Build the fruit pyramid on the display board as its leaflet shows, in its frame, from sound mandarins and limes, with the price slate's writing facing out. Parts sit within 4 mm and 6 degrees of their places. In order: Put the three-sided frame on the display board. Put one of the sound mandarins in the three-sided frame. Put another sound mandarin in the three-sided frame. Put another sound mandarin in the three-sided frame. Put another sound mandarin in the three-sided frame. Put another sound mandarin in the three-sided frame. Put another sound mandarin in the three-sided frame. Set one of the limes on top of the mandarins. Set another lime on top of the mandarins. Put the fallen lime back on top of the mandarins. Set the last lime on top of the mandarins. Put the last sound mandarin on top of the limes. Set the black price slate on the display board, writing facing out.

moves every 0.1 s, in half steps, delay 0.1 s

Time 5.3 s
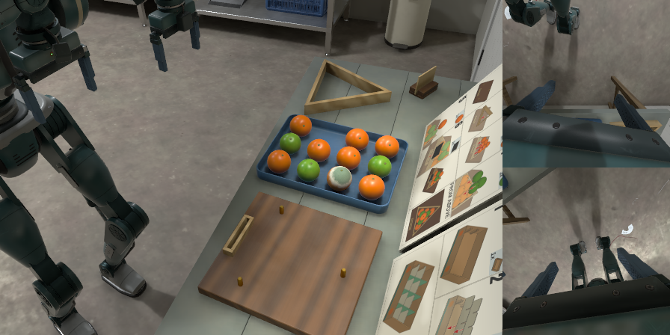C543 R407626432500600501442501419110e360582375 L449647505500600500558500581110e431583578

hold
B503500501
B512501502
B524503504
B536505505
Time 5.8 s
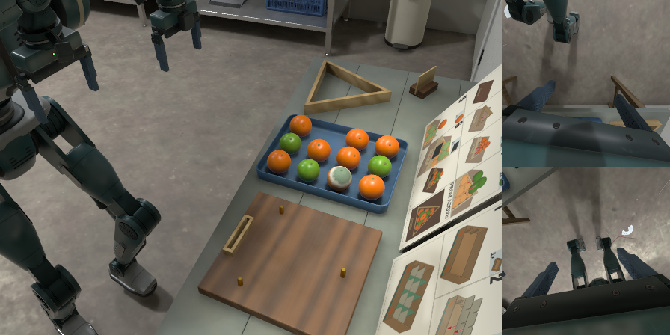C543 R410625431500600501442501418110e362582374 L451647505500600500558500582110e432584577

B546506507
B554507509
B560507510
B565508510
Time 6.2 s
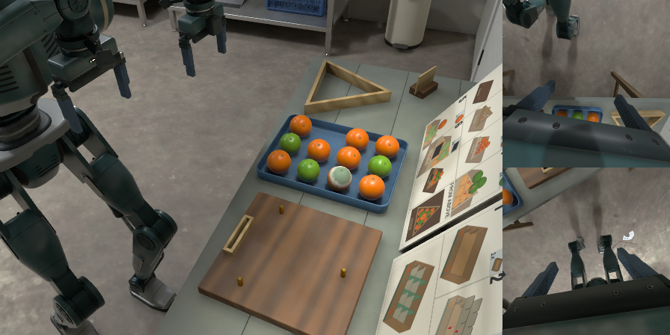C543 R429626423500600501444501417110e380582366 L469647498500600500556500583110e447584571

B567508511
B567509511
B564508511
B559508510
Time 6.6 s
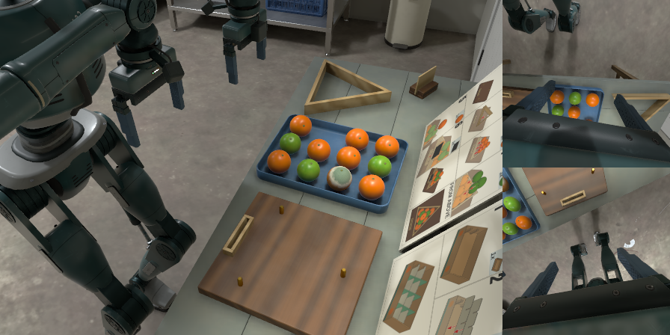C543 R456626412500600501447501416110e409582354 L494647488500600500553500585110e469584561

B552507508
B544505507
B534504506
B522503504
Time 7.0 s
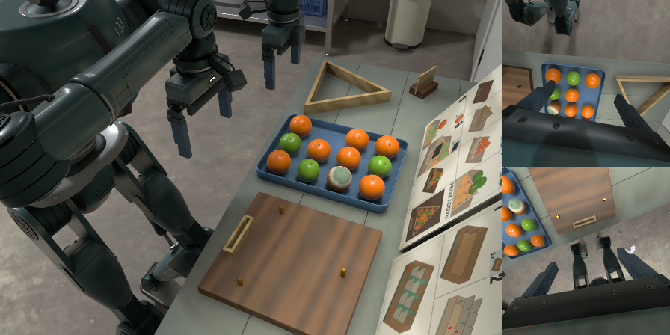C543 R477626405500600501449501414110e433582346 L513647482499600500551500586110e487583553

B510501501
hold
hold
hold
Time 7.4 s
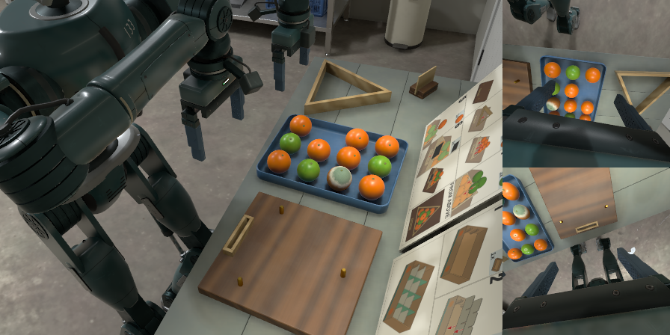C543 R481626404500600501449501414110e439582343 L516647481499600500551500586110e492583551

hold
hold
hold
hold
L503500500500498500500
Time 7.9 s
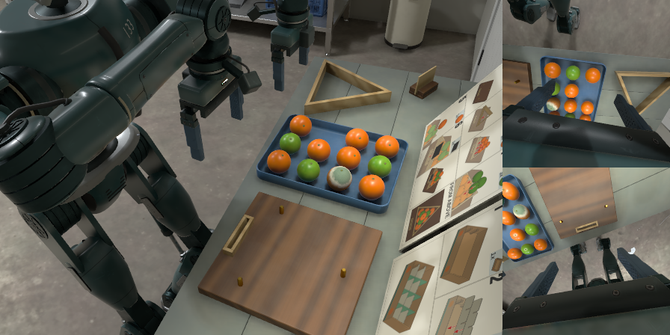C543 R481626404500600501449501414110e439582343 L516647481500600500551500586110e492583552

L511498504499490498500
L524496512498478497500
L536494521498464497500e491510512
L549492528496452495500e488510514
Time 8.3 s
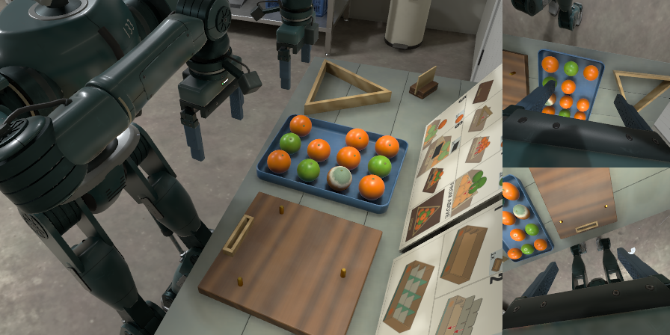C543 R481626404500600501449501414110e439582343 L520647483501600499541501591110e491585552

L559490538494440495500e483514518
L567492550492428496500e483518518
L573494560492420496500e485520516
L573498568493414498500e488526517
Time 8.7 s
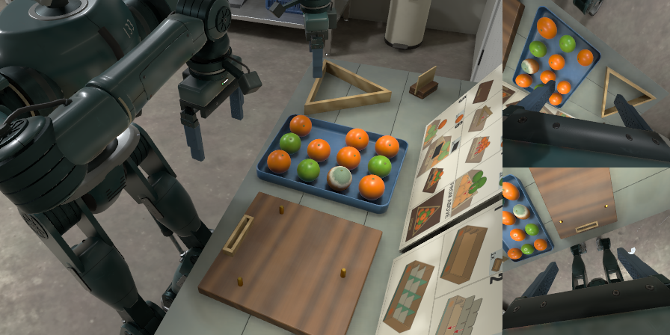C543 R481626404500600501449501414110e439582343 L530645490504600496503504600110e488588556

L572504576492406499500e491532514
L571510582491402502500e491534514
L566516585490400503500e494538512
L559524586491400504500e499540508
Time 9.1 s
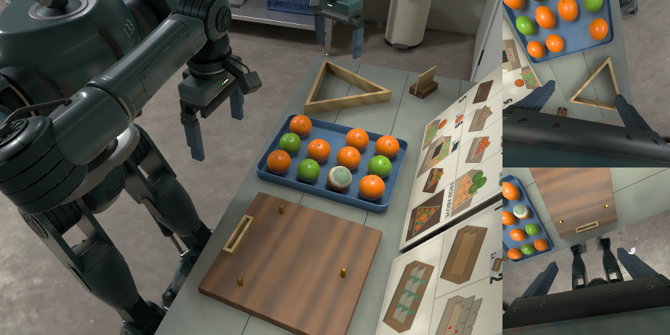C543 R481626404500600501449501414110e439582343 L548646507508600494433510574110e486594559

L552530583492402506500e504540505
L544534579494406509500e508540501
L538536571497410510500e510534497
L532536563499416508500e514528495
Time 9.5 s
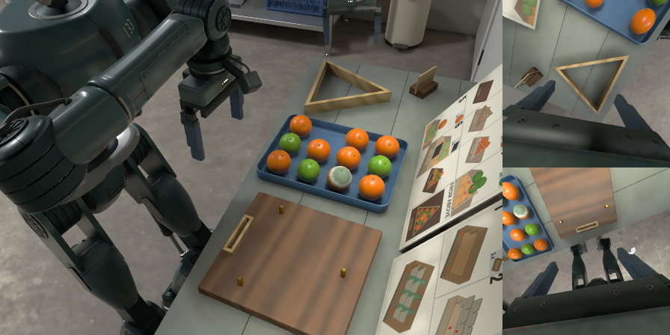C543 R481626404500600501449501414110e439582343 L558653524507600494401507513110e486603560

L528534557499424508500
L523530550502430509500
L518526541503438508500
L515520534504450505500e512512493
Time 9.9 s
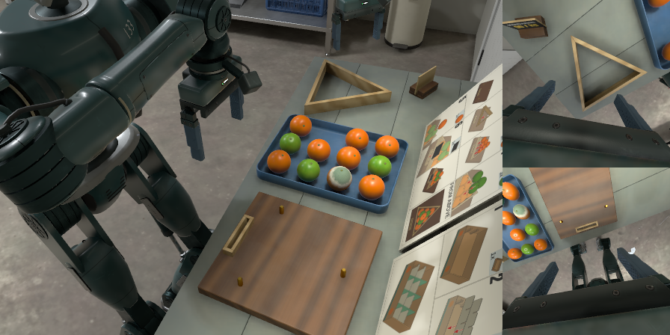C543 R481626404500600501449501414110e439582343 L564660535502600497409501459110e489609559

L510516527504460505500e511506494
L507512520502470503500e509504496
L505508514501480502500e506502498
Re498500501 L503502508501490502500e503496498
